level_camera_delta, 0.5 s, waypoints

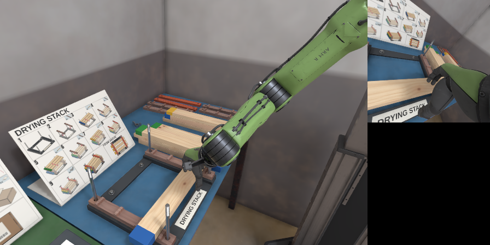R 41 494 520, -2 100 5, -35 -5 94, 69, tips 15 5 125, 23 88 126, 6 89 126, -10 40 66. Base. Camera 609, 1 50 87, 100 -3 0

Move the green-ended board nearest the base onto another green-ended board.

R499501499500500500501t500500500i500500500m500500500r500500500 B562495405
